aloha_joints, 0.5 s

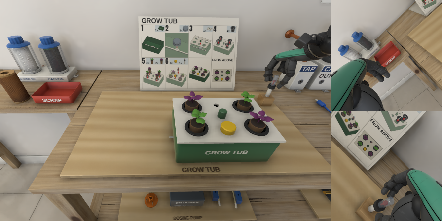R joints -47 121 48 66 117 -48 -11, 649 -452 110, 1 1 -100, 99 14 1, 34, tips 15 22 124, 24 72 125, 6 71 125, -10 40 66, -21 39 60. L joints 93 90 -51 113 93 -83 15, 458 380 232, 0 1 -100, -99 17 0, 68, tips 15 -5 124, 24 -88 126, 6 -88 125, -10 -40 66, -22 -39 59. Torso joints 194. Base. Head -6 29. Camera 173 -9 391, 77 -9 -63, -10 -100 2
[1.628, 1.563, -0.887, 1.970, 1.617, -1.457, 0.255, 0.71, 0.015, -0.005, 0.124, 0.024, -0.088, 0.126, 0.006, -0.088, 0.125, -0.010, -0.040, 0.066, -0.022, -0.039, 0.059, -0.813, 2.120, 0.834, 1.154, 2.048, -0.833, -0.185, 0.36, 0.015, 0.022, 0.124, 0.024, 0.072, 0.125, 0.006, 0.071, 0.125, -0.010, 0.040, 0.066, -0.021, 0.039, 0.060, 0.194, 0.000, 0.000, 0.000, -0.099, 0.500]

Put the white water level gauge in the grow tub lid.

[1.628, 1.563, -0.887, 1.970, 1.617, -1.457, 0.255, 0.71, 0.015, -0.006, 0.124, 0.024, -0.088, 0.126, 0.006, -0.087, 0.125, -0.010, -0.040, 0.066, -0.021, -0.039, 0.059, -0.832, 2.112, 0.828, 1.168, 2.044, -0.803, -0.184, 0.17, 0.015, 0.031, 0.124, 0.024, 0.062, 0.125, 0.006, 0.061, 0.125, -0.010, 0.040, 0.066, -0.021, 0.039, 0.060, 0.194, 0.000, 0.000, 0.000, -0.098, 0.500]
